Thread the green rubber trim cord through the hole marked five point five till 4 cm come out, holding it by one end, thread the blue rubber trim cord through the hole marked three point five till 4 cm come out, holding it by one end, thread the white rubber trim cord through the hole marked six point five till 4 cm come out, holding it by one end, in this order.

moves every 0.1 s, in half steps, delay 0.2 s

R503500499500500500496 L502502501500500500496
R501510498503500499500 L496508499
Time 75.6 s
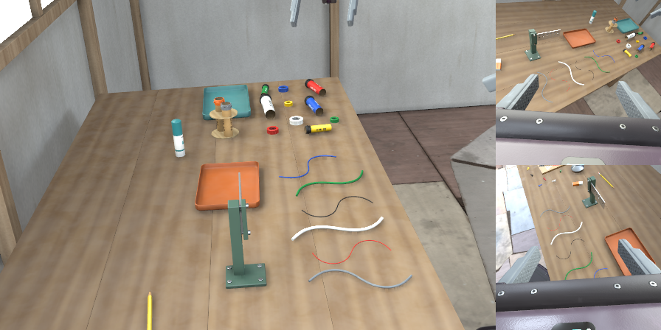C527 R535582573479563425405503530110e626530636 L585572459437553557556480581110e697558399

R499524494506502499484 L484516499501500503485
R493548488509506497500 L465532498500498507500
R490572483514508493474 L445548499501498510488
R487590479517510492500e458506501 L431560499501496513500
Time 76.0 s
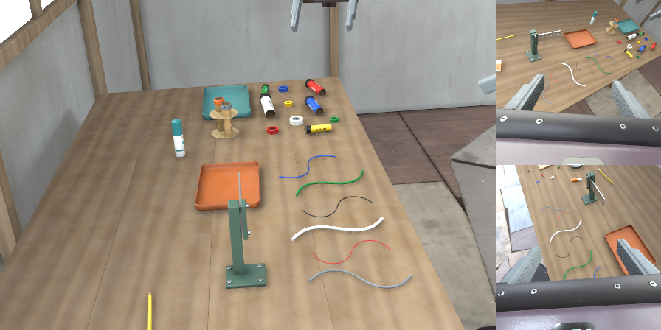C527 R534586572478565427405503531099e625530636 L582574458436552557556481581095e695559399

R484600477522510493485e445508499 L423566496503496514488
R484602477523510491500e433508496 L423568496503496514500
R486602478523512491486e427508490 L422568498500496514488
R488602478523512491500e422510484 L422570498500496514500
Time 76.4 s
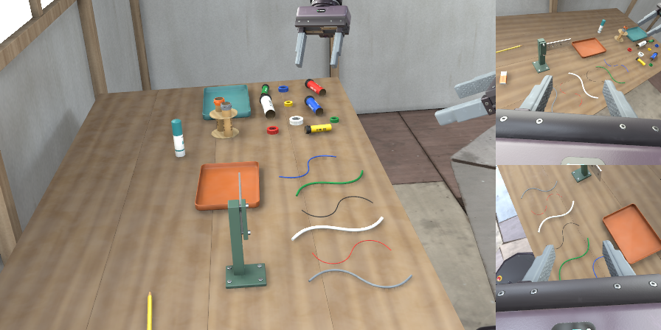C527 R530606567478576439408504538065e616531636 L566588458431545556556484581071e687569403

R488602478522510493486e415508479 L423568496502496516488
R488602478522510493500e409512470 L423568496502496516500
R486600478522512493487e404514460 L420568497502496516488
R486598478522512493500 L420568497501496513500
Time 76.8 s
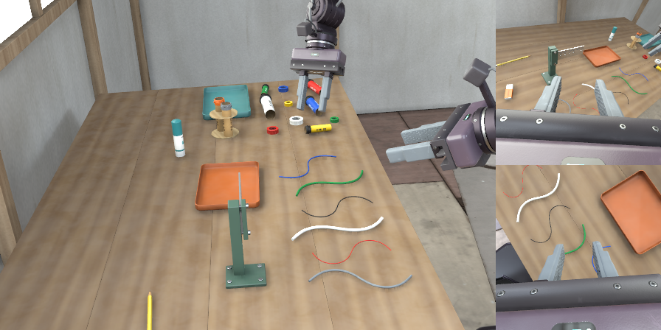C527 R527630562480587454411503546038e598533633 L548603458425537555555490583047e677578409

R490592479520510492496 L423566496501494513488
R494570484516508494500 L423566496502494516500
R497546491511506498500 L423568496502496516489
R498524496506502499500 L428560495500496514500
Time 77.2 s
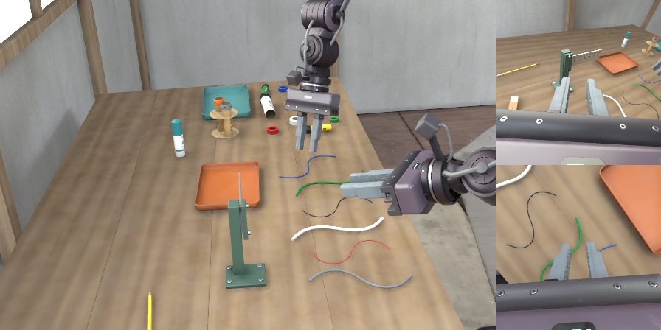C527 R524651557483594470415501553022e577537622 L530618457420529553554494584023e663584418

R501510498503500499500 L437552496501496513500
L446546498501496510500
L461532498500498507500
L475520498499498504500
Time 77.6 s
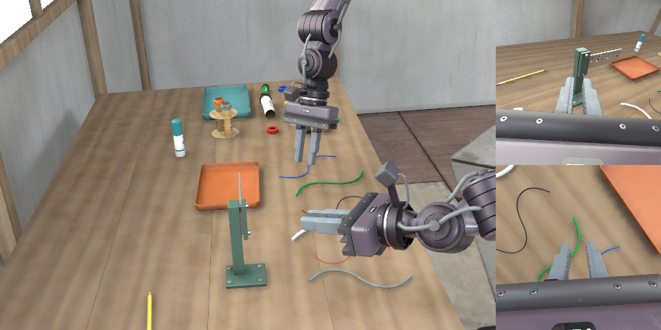C527 R523655556483595474416500555022e570538617 L515632457417520552553499585012e644584431

L492508497501498503503
L501502498
hold
hold
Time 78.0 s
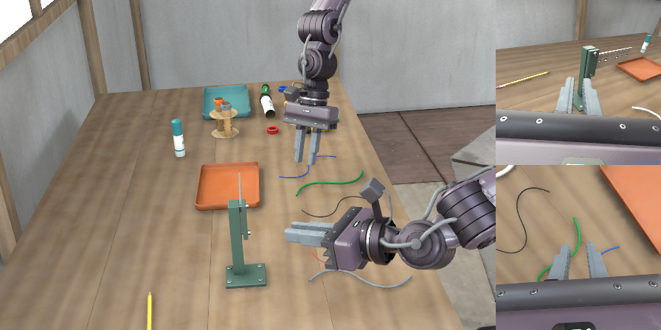C527 R523655556483595474416500555022e570538617 L510636457416517551552500586012e631579442

L502498501500500500494
hold
L504500501
hold
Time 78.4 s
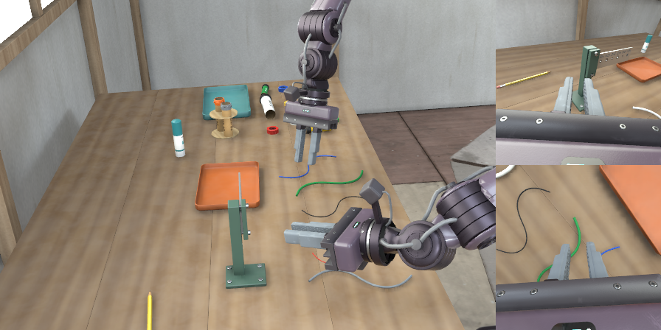C527 R523655556483595474416500555022e570538617 L509636457416517551552500586015e631578442

hold
hold
hold
L506498499
R506500499 L507498500
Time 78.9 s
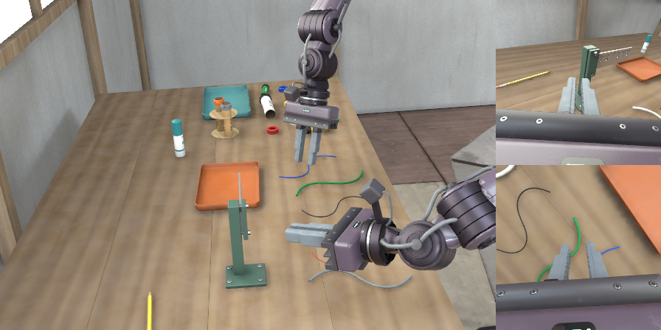C527 R523655556483595474416500555022e570538617 L510636457416517551552500586007e631579442

hold
R503500499
hold
R503500499500500500495
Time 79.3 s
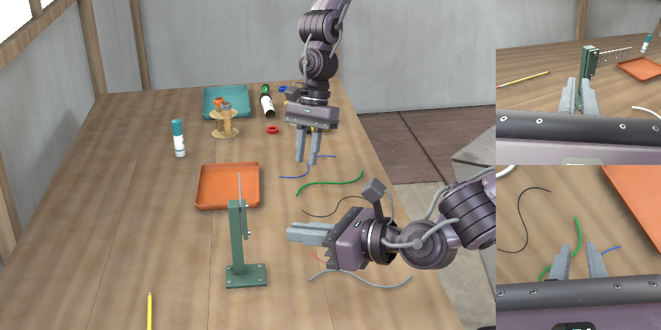C527 R523655556483595474416500555022e571538617 L510635457416517551552500586007e632579441

R499510497
R494522491
R488538485
R486550481
R490546483
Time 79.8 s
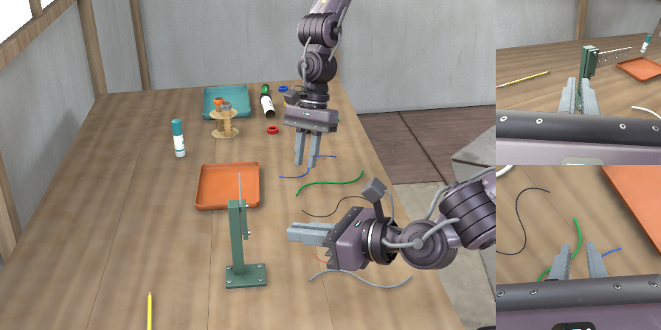C527 R522658555483595474416500555017e569539615 L510635457416517551552500586007e632579441

R496534492
R499524497
R501520498e486506481
R501514498
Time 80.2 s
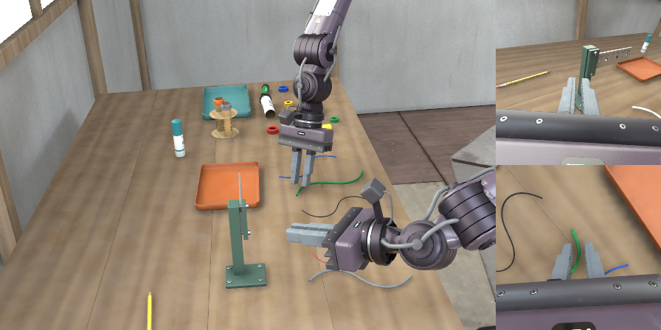C527 R520667552483595474416500555017e562544608 L510636457416517551552500586007e632579441

hold
hold
hold
R503506499
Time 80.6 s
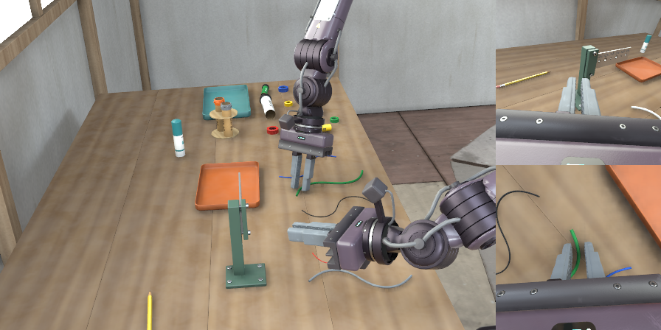C527 R520669552483595474416500555017e561544606 L510635457416517551552500586007e632579441

R501502498500500500483
hold
hold
hold
hold
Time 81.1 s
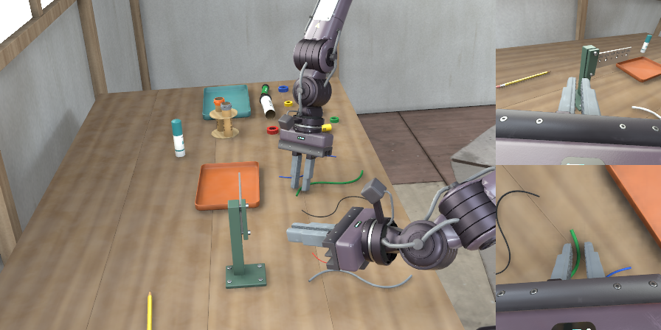C527 R520669552483595474416500555017e561544606 L510636457416517551552500586007e632579441

hold
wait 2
R501486498499504502500
R501468496499510502500
R500442493499518502500
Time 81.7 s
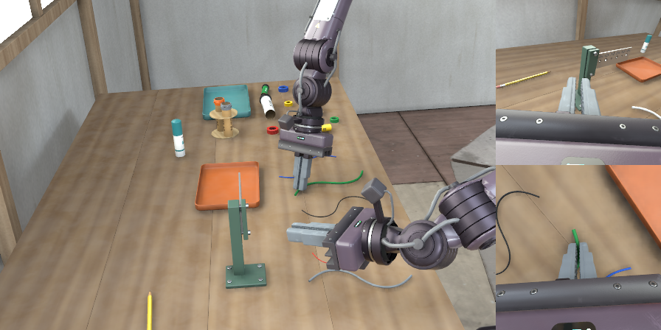C527 R519669552483595474416500555003e561544606 L510635457416517551552500586007e632579441

R501420488497524501500
R498406484497528501500
R497402483498530503500
R497406476498530503500
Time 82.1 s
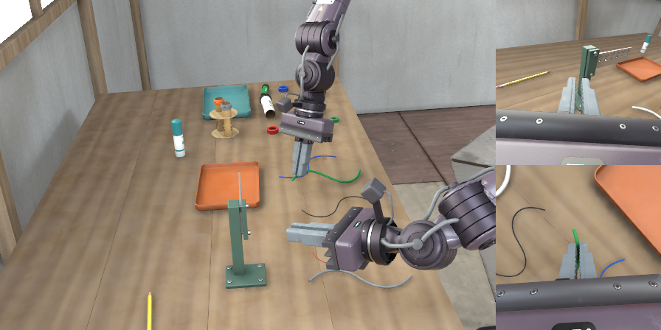C527 R519657550479595475424500565003e566540613 L510636457416517551552500586007e632579441

R495414468498530503500 L503500499
R493428457498530506500
R492444444497530508500
R490460426497528508500
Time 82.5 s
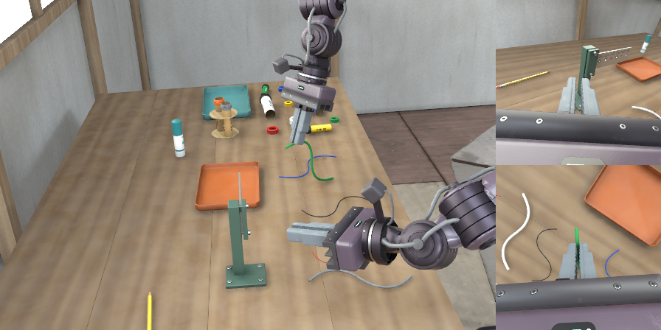C527 R518636545471593479441500581003e571537618 L510636457416517551552500586007e632579441

R488472415496528509500e440496428
R486482406495530511500
R485486401497530512500
R488490400497530512500
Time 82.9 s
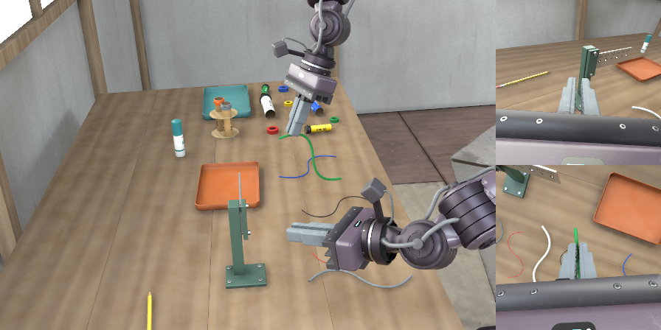C527 R515626530462591484460499592003e562536608 L510635457416517551552500586007e632579441

R486494406497528512500
R483510426496524509500
R481530446497520508500
R475548469498516506500
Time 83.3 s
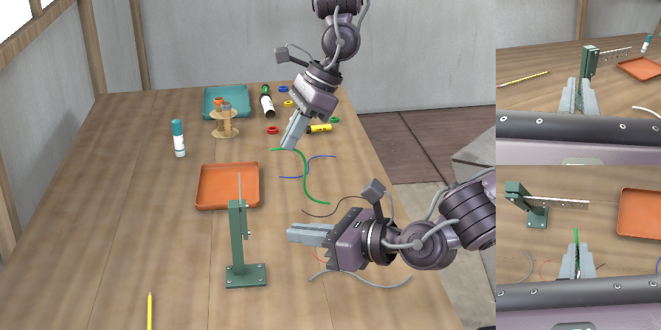C527 R511624508451587491482500598003e549537584 L510636456416517551552500586007e632579441

R470562487499512504500
R471564497498508503500
R476556500499506502500e501520474
R477536502
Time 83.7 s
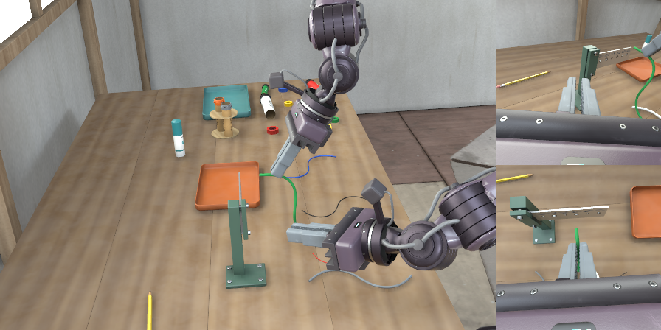C527 R505634500446584498495500600003e546543570 L510636456416517551552500586007e632579441

R478514500
R489504502
R499500502499500502500
hold
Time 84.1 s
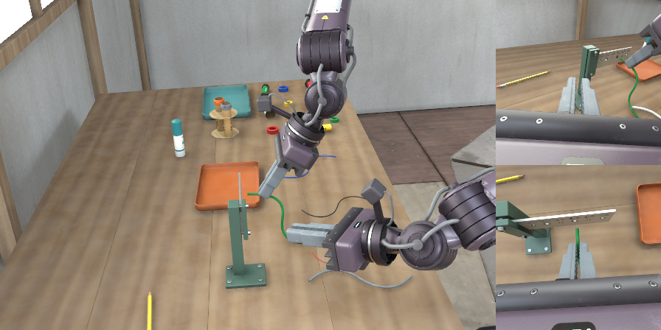C527 R499642500446584499498500600003e546546566 L510636456416517551552500586007e632579441

hold
R498500496
R494498494
R496498495
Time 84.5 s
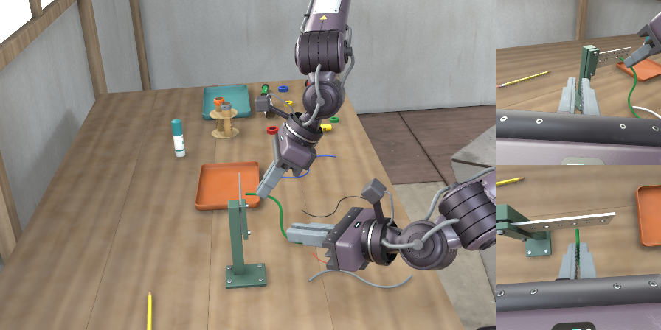C527 R498642500445584498498501600003e546546566 L510636456416517551552500586007e632579441

R497500498
R497500501
R497500501
R494500501
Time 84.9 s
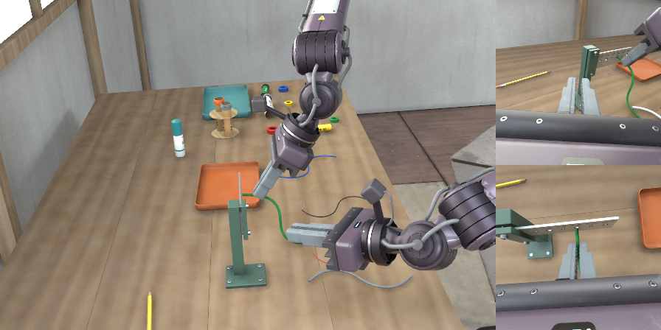C527 R497642499445584498498501600003e546546565 L510636456416517551552500586007e632579441

R493500500
R491500499
R491500499
R490500501
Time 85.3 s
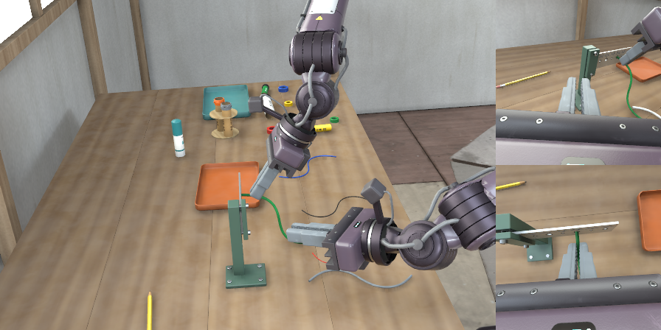C527 R495642499445584499498501600003e546546565 L510636456416517551552500586007e632579441

R490500501
R494500501
R500500500
hold
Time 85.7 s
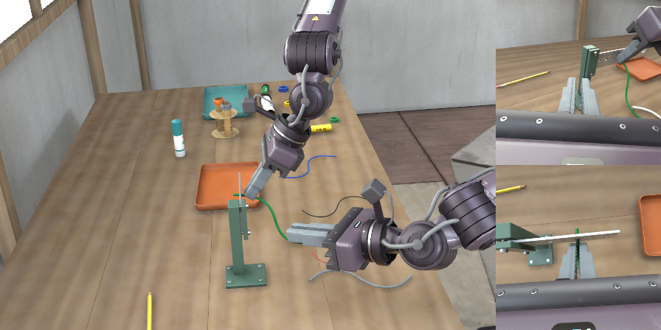C527 R492642499445584498498501600003e546546564 L510636456416517551552500586007e632579441

hold
R502500501500500500511
hold
hold
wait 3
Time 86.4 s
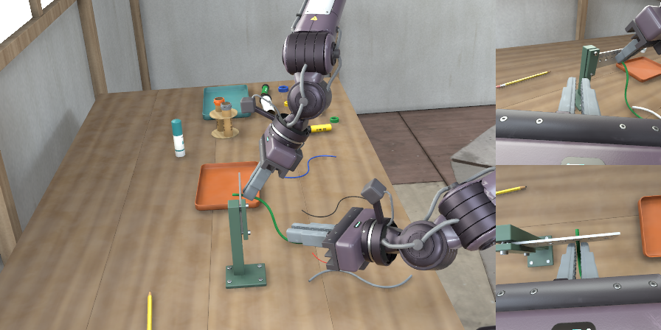C527 R492642499445584498498501600013e546546564 L510636456416517551552500586007e632579441

R507498500501500503500
R516494501501500506500
R523494501502500508500
R529498500501500510500
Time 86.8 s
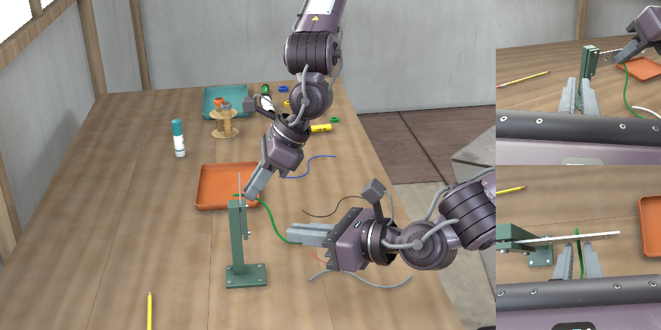C527 R493642499444583499498500600014e546546564 L510636456416517551552500586007e632579441

R529508500499500512500
R526520501500500514500
R522526500499500512500
R519522501499500509500
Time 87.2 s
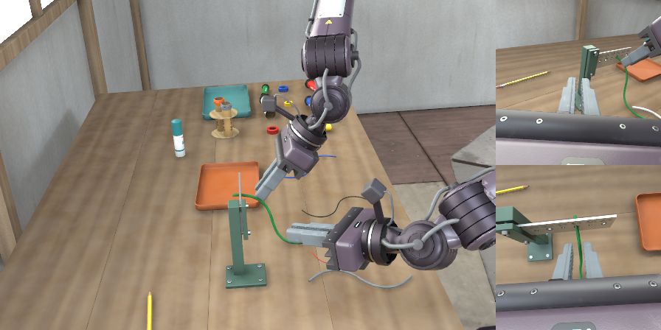C527 R498642499438578499498500600014e546546565 L510636456416517551552500586007e632579441

R513514502501500506500
R507508500501500503500
hold
R502500501
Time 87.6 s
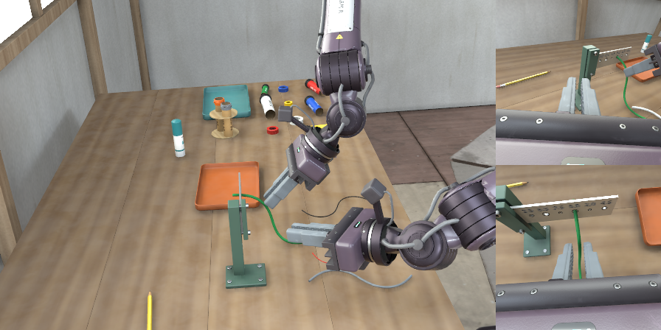C527 R501646499433575499498500600014e547549564 L510636456416517551552500586007e632579441

hold
R500502500
R496506502
R493510503
R492510502
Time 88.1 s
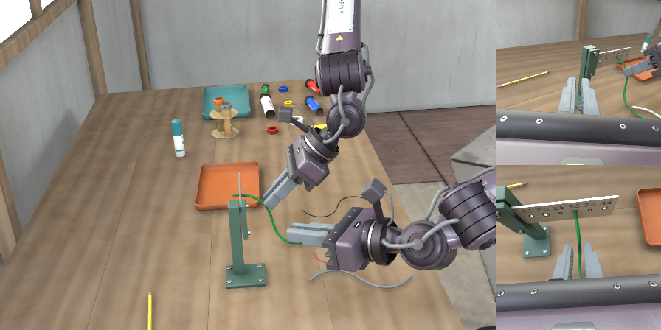C527 R501647499433574499498500600014e547550564 L510636456416517551552500586007e632579441

R494506501500502500500
hold
hold
hold
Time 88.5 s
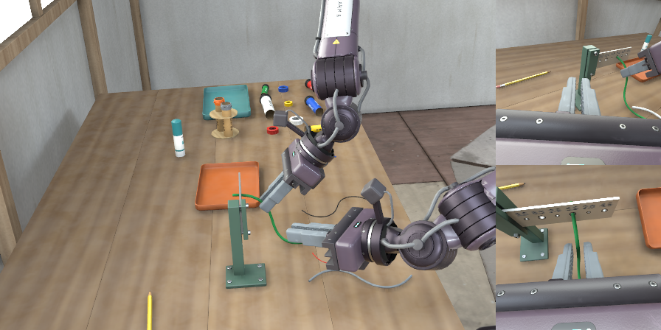C527 R499648500433574500499500600014e547550563 L510636456416517551552500586007e632579441

R503500499500500500485
hold
hold
hold
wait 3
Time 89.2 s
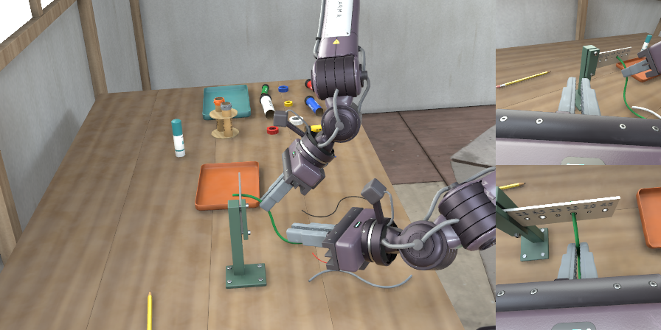C527 R499648500433575500499500600004e547550563 L510636456416517551552500586007e632579441

hold
R500498500499500497500
R497494501499500490500
R493490500501498484500
R490488501501498481500
R490488501501500481500
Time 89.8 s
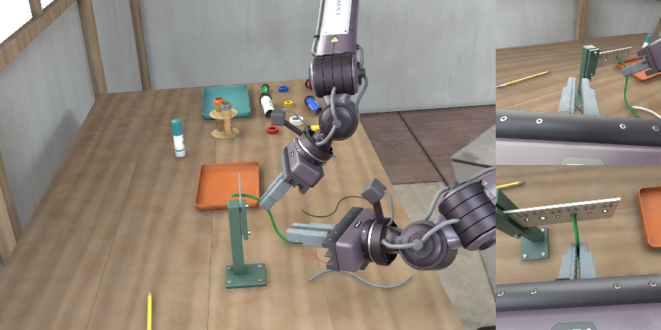C527 R499648500436577499499500600004e547550564 L510636456416517551552500586007e632579441

R490490501502500479500
R489490498500500478500
R488492499499500480500
R488494499501500481500
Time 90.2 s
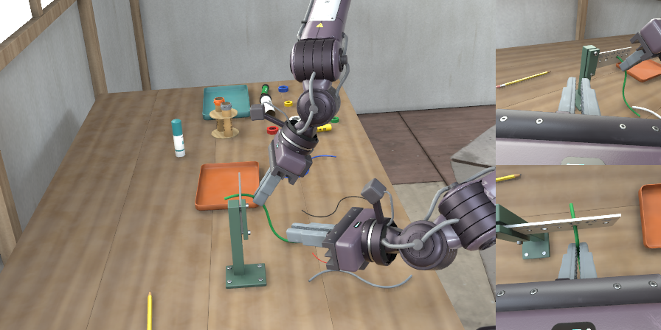C527 R496645500448586499498500600004e546548564 L510636456416517551552500586007e632579441

R490496501501500481500
R494496498499500487510
R498498499501500496509
hold
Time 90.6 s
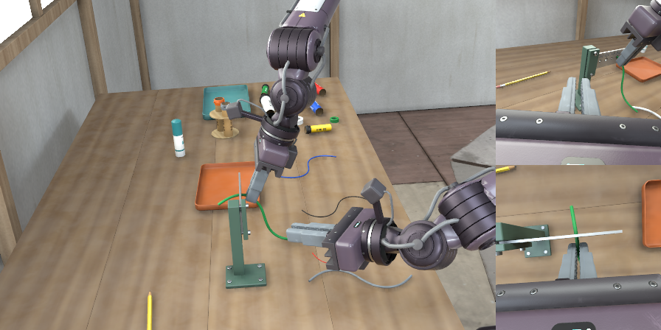C527 R493644499462593499498500600004e546547561 L510636456416517551552500586007e632579441

hold
hold
hold
hold
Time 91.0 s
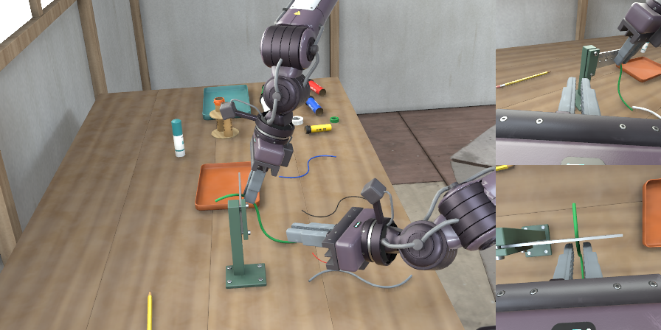C527 R493644499464593500498500600013e546546560 L510636456416517551552500586007e632579441

hold
R509488501
R518476502
R526464508e497476519
R531460518
R535476545499500497500
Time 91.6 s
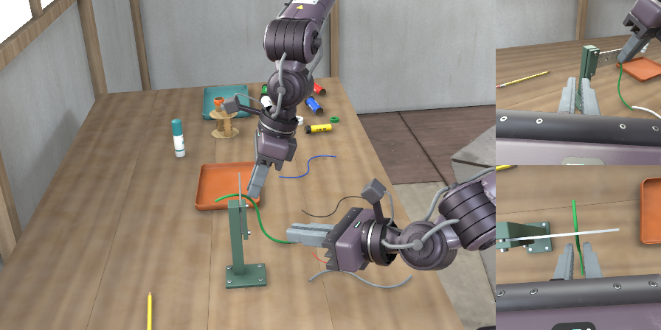C527 R495640500464593499498500600013e546545562 L510636456416517551552500586007e632579441

R536498572500498493503
R535510588500498493500
R536516594501498496504
R535518596501498496500
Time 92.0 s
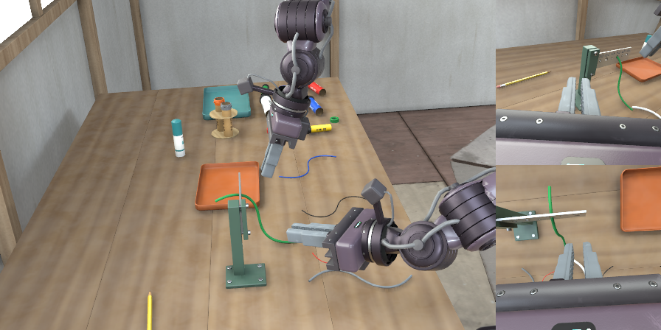C527 R502636511467594499497500600013e547541574 L510636456416517551552500586007e632579441

R535518596500498493500
R536518597500498493500
R536518597500500493503
R535516596502500494500
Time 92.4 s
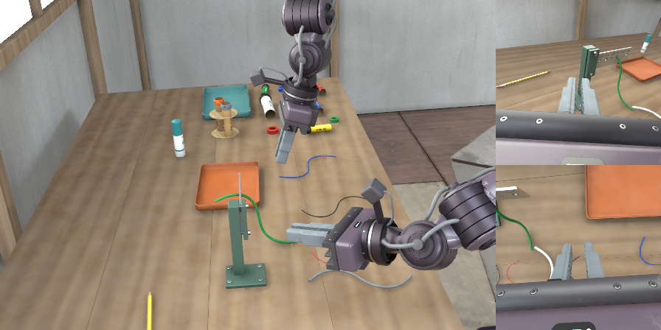C527 R510640533471596499496500600017e553540594 L510636456416517551552500586007e632579441

R535516596501498496500
R535516596499498494500
R534520593500498493500
R524534569
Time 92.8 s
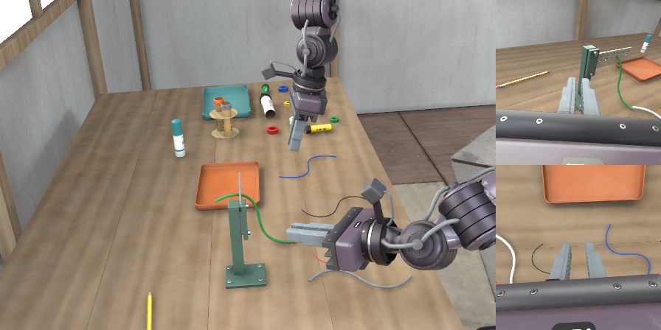C527 R517644554475597499495500600020e564539610 L510636457416517551552500586007e632579441

R511548541501500496503
R502546518
R499534504
R503516499
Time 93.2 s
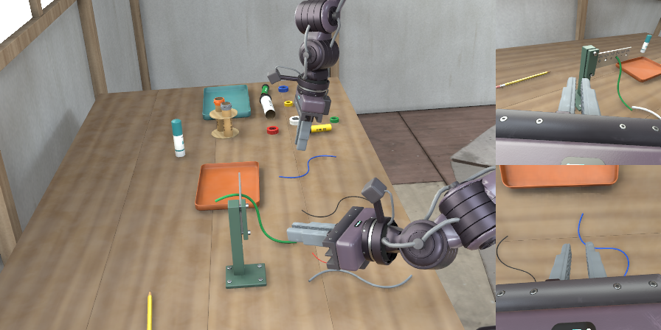C527 R521652568479598499494500600020e571538617 L510636457416517551552500586007e632579441

R503504499
hold
hold
hold
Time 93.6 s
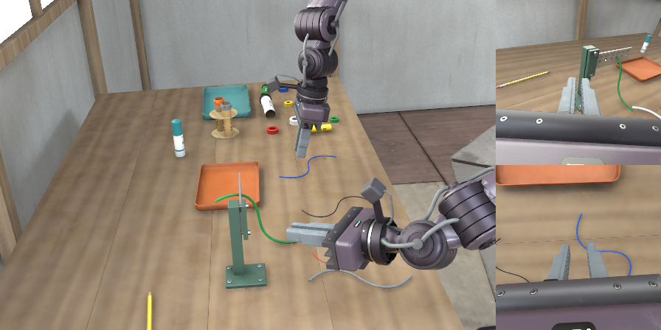C527 R521655568479598499494500600023e569539616 L510635457416517551552500586007e632579441

hold
R497512498500500500497
R489528498500502500496
R483542496e471512468
R481550497500504500497
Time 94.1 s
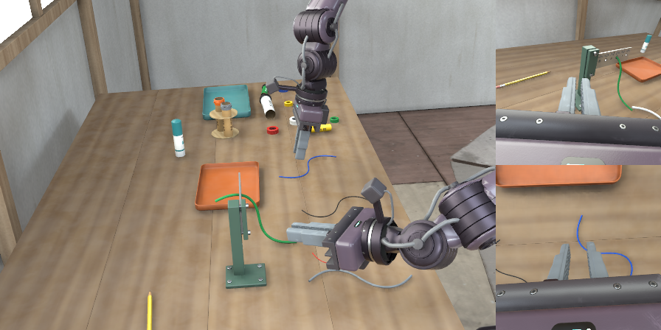C527 R520657568479598499494500600023e568540615 L510635457416517551552500586007e632579441

R485540497
R497530501
R500522500
R503518499
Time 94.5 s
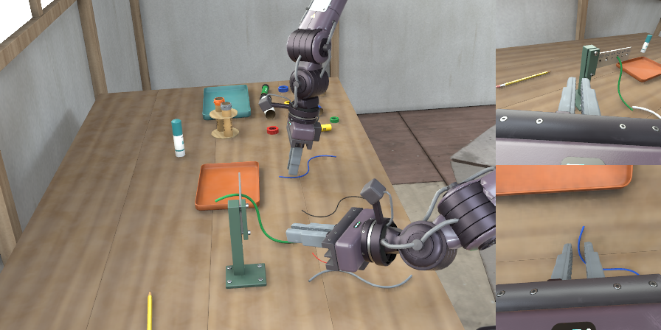C527 R516667567480598499497500600016e563543608 L510636456416517551552500586007e632579441

R503510499
R503504499
hold
R503502499500500500497
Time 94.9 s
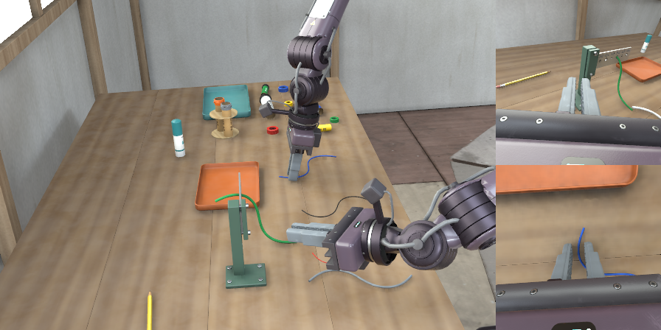C527 R516670567479598499497500600016e561545606 L510636456416517551552500586007e632579441

R503502499500500500496
hold
hold
R501502498500500500497
hold
